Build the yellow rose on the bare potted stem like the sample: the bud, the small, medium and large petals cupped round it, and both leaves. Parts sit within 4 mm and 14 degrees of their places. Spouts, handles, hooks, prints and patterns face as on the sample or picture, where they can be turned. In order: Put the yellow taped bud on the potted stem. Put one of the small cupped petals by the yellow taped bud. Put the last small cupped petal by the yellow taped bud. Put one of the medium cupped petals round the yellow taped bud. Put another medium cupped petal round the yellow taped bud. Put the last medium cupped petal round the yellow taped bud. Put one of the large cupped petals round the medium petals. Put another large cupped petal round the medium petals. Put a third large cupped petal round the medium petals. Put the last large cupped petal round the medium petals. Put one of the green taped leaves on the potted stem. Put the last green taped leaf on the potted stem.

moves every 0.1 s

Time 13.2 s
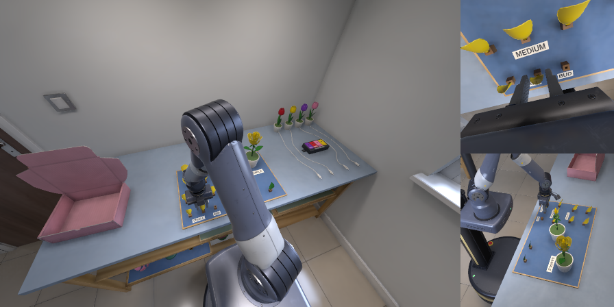C545 R471680336503600493595499532033e496546311

R501501499500500500497
R501501499500500500497
hold
R501499500500500500497
hold
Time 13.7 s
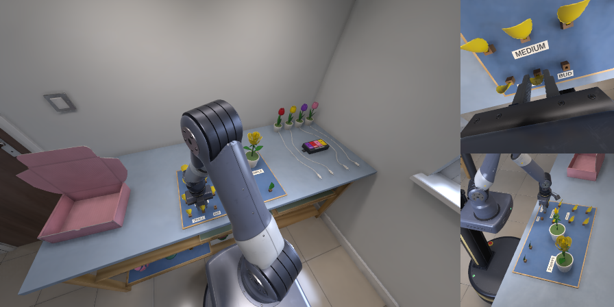C545 R472680336503600493595499532026e495547311

R501499500500500500497
hold
R501498500500500500497
R501495501500501500497
R501487501500502500497
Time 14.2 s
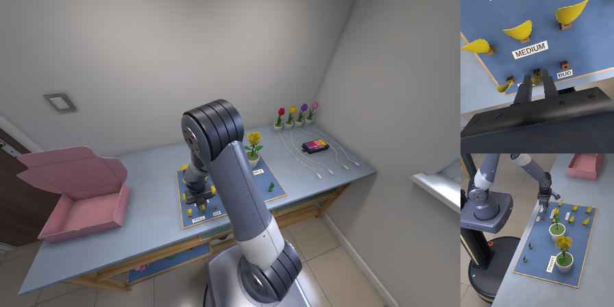C545 R472679336504600493595499531022e496546310

R502478502501504500497
R505469507502512499497
R508461512502521497497
R510455516503527496497
R512452519504530496497
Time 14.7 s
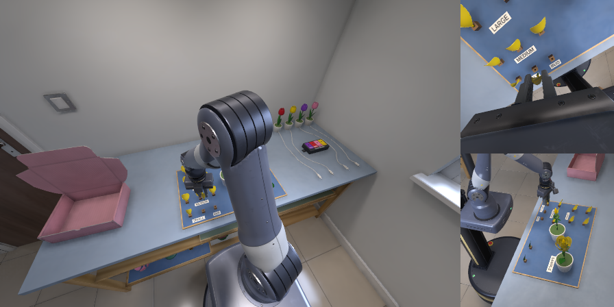C545 R475659342506600496600494497019e506538302

R514452522505531496497
R515453525505531496497
R517455527505531496497
R519456529506532496497
R521460532507532496497
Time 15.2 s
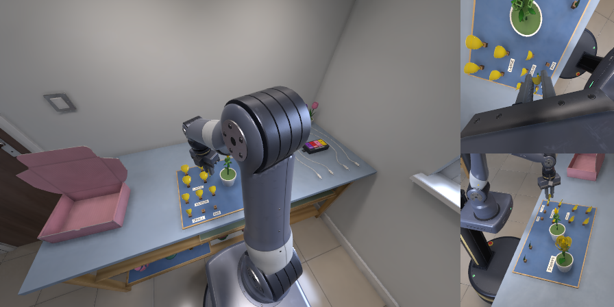C545 R483634357512599501580491441017e515534295

R523464534507531497497
R524472535507530498497
R525481534507528498497
R523493530506524498497
R521503525505518498497
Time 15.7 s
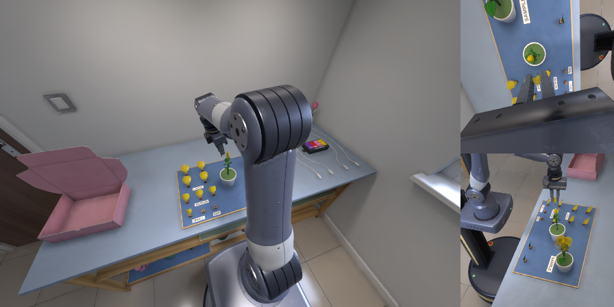C545 R496624375518598505540497408016e518535299

R514511515503510499497
R507513506501504500497
R504510502501501500497
R502505500501500500497
R501502499500500500497
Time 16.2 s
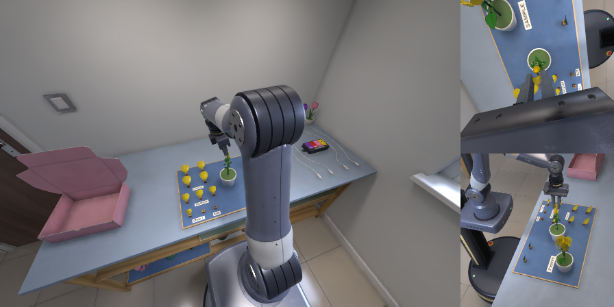C545 R499629378519598506534499406015e518536303

R501500499500500500497
R501499500500500500497
R501499500500499500497
R500500499500499500497
R500500499500500500497
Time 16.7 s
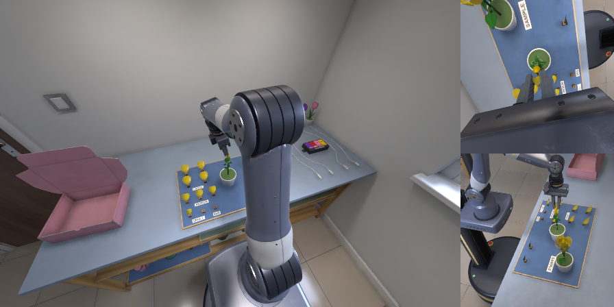C545 R499629378519598506534499406015e517536303

R501500499500501500497
R502501500499502500497
R502502500499502499497
R502503500499501499497
R501504499500501500497
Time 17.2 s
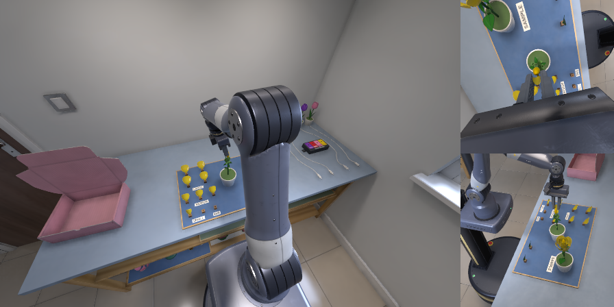C545 R500630378520598504532497405015e517537304

R501504500500500500497
R502505500500500500497
R502506500500500500497
R502505500500500500497
R502506500500500500497
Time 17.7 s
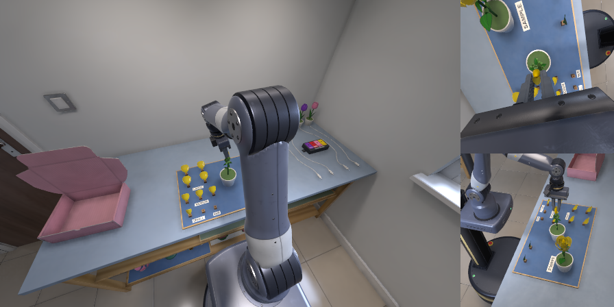C545 R500633378520598504531497405015e517537306

R502505500500500500497
R501504500500500500497
R501502500500500500497
hold
hold
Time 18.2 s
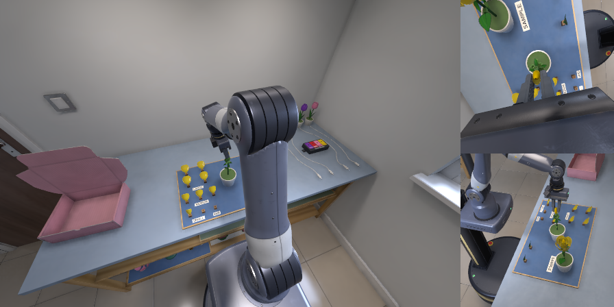C545 R500634378520598504531497405015e517538306

R500501499500500501516
R500500499
hold
hold
hold
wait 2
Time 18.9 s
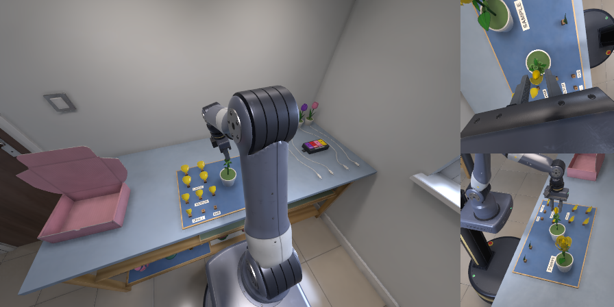C545 R500634378519598503531497405031e517538306

R500498500
R500495499
R499489499
R496483497500499500500
R489481491499494500500
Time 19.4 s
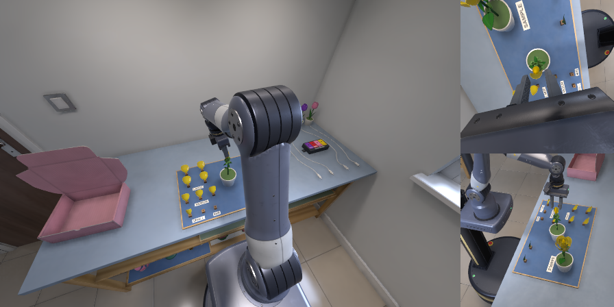C545 R498629377519598504533497406031e517537304

R482483483497488501500
R474494474495481501500
R468507466494475502500
R466518463493472503500
R467525464493470503500
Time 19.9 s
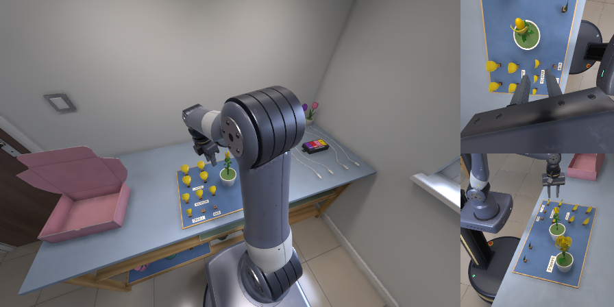C545 R482631361515599501569490429031e515535297

R468531465493469504500
R470534467493470504500
R472537468494470504500
R473538470495471505500
R475540471495470505500
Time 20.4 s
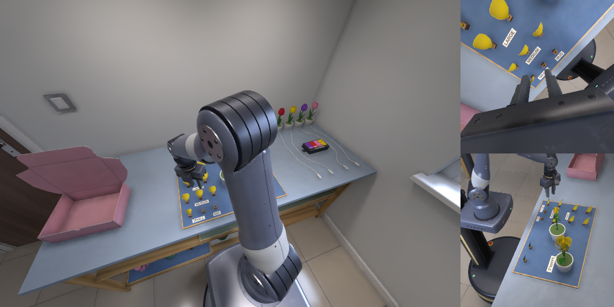C545 R466651344509600497597491479031e507537298

R477541473495470505500
R479541475496471505500
R482541478497473505500
R487536483498478504500
R493532488498485503500
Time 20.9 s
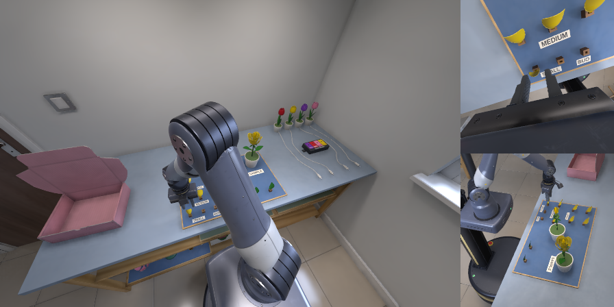C545 R457673332504600493596498528031e493544304

R497525493499492502500
R500517498
R501510499
R501505499
hold
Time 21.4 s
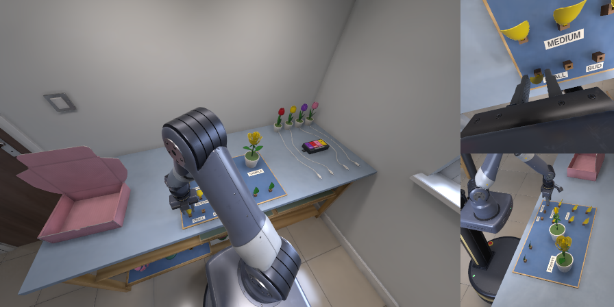C545 R456680331503600493595500532031e488549307

hold
hold
R502500500500500500497
R502501500500500500497
R501501500500500500497
hold
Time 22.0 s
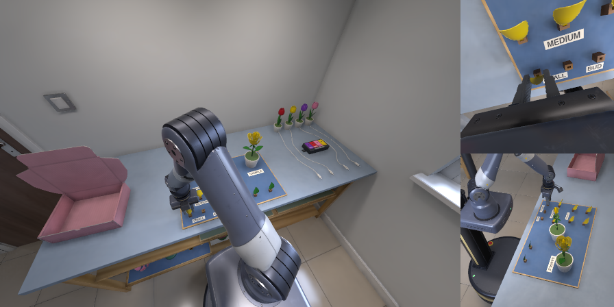C545 R456681331503600493595499532026e488549307

R500500500500500500497
hold
R500500500500500501497
R500499500500500501497
R500498500500500500497
R500495500500500500497
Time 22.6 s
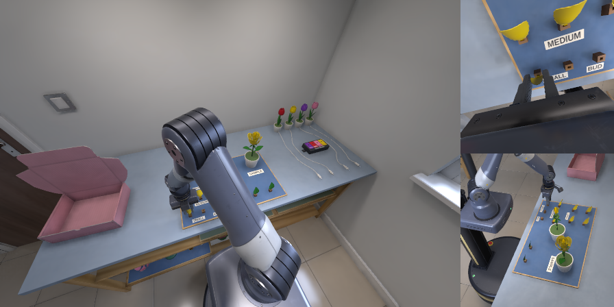C545 R456680331503600493595499532023e488549307

R501487500500500501497
R503478502500498501497
R510469508500491501497
R518463515500483503497
R526461520500476504497
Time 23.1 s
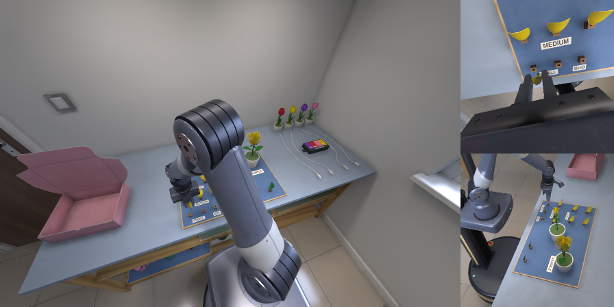C545 R460667335501600493590502545020e497542303

R532461523500472504497
R535461524501471505497
R536461525501471505497
R537461525501471505497
R537462525502472505497
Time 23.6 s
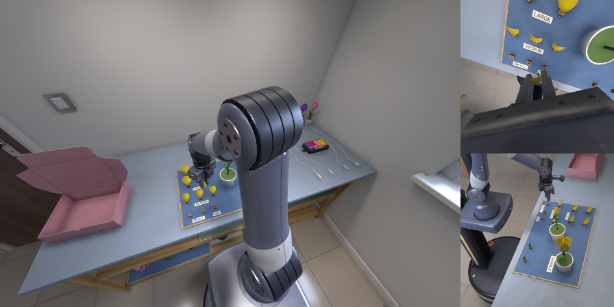C545 R478646348495600492554509584018e515534296

R536463526502472505497
R537463527503471505497
R535466529503472505497
R535468532503472505497
R532475535504471505497
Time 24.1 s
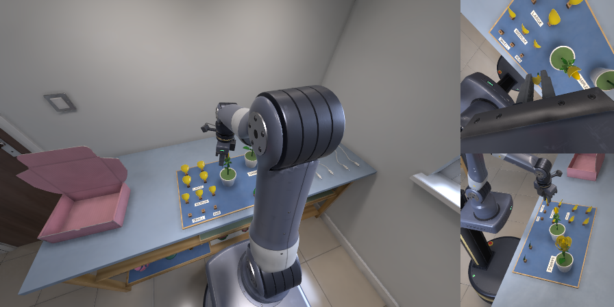C545 R497627363487599492503508600016e524533294

R527483536504472506497
R518496534504477505497
R509507530503482504497
R502514517502489502497
R499515506501496501497
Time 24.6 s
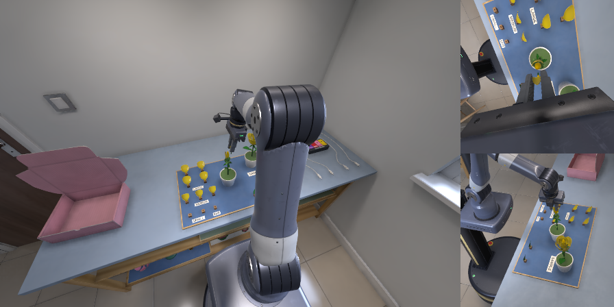C545 R505626379482598492466502594016e526537306

R498510500501499500497
R499505499501500500497
R500502499500500500497
R500500499500500500497
R500499499500500500497
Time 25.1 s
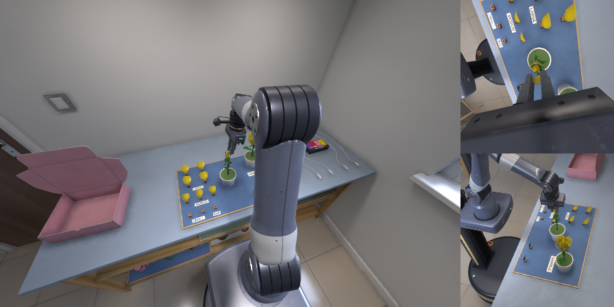C545 R504629380482598492465501594015e526537307

R500499499500500500497
R501500500500500500497
R500500500500502499497
R499500499500504499497
R498501499500506499497
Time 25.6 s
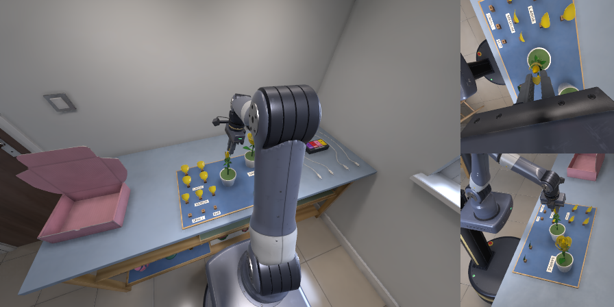C545 R504629379482598492467502595015e525537307

R499502499499506499497
R499503499499505499497
R499504499500504500497
R499504499500502500497
R499503499500500500497
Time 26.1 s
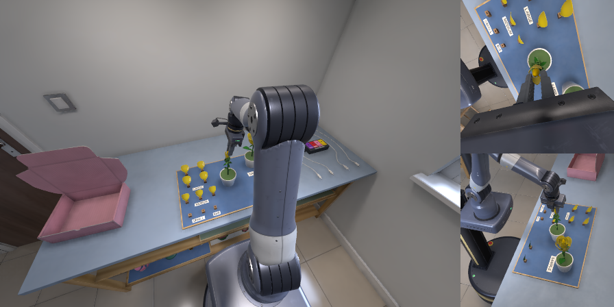C545 R503631379483598493475503597015e525537308

R499505499500500500497
R499506499500500500497
R499506499
R500506499500500500497
R500505499500500500497
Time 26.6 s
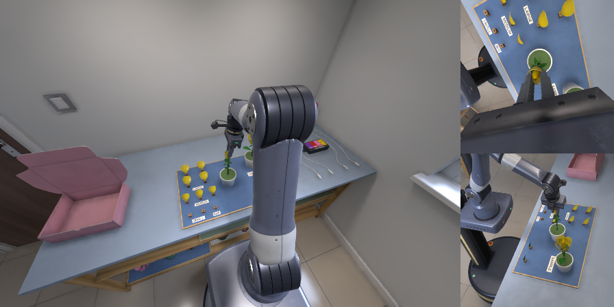C545 R502634379483598493475503597015e525538309

R500504499
R500503500
R500503500500500500497
R500503499500500500497
hold
R500503499500500500516
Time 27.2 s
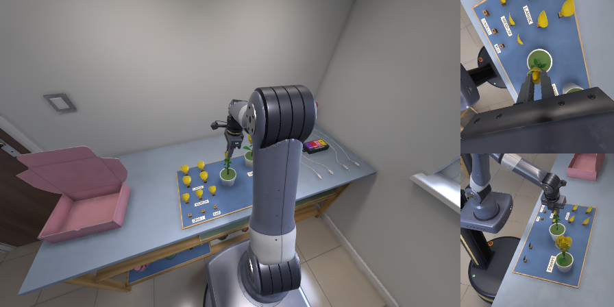C545 R502634379483598493475503597015e524538309

hold
R500500500
hold
hold
hold
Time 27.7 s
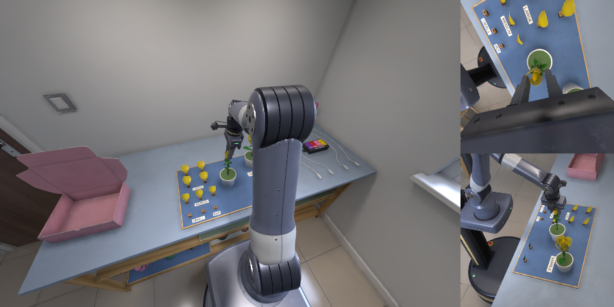C545 R502635379483598493475503597031e524538309

R501498500
R502495500
R503488500
R503481500500501500500
R497475495499506499500
